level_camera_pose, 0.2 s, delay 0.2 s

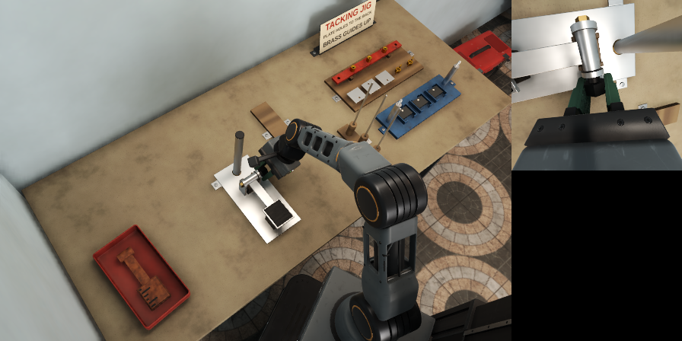R 106 1037 552, -42 91 -4, -59 -23 78, 25. Base. Camera 1088, 7 88 47, 100 -8 0
R527759388458591496441477578025 B500500500

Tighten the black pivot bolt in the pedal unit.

R527759387503580440448552568038
